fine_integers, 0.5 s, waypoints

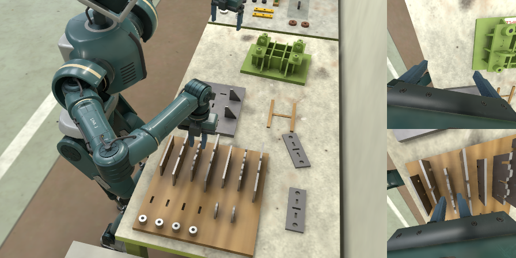R 398 -199 966, 1 1 -100, 100 1 1, 26. L 359 440 1020, -1 1 -100, 93 -36 -1, 110. Base. Camera 589 -1012 1875, -17 68 -71, 97 25 0
39795,-19904,96619,-22098,-22323,-127,2634,35950,43971,101965,-25844,-17700,9,11000,0,0,0

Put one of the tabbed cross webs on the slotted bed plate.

39635,-19982,91070,-22118,-22210,-26,2634,35959,43952,101957,-25842,-17699,17,11000,3,5,0
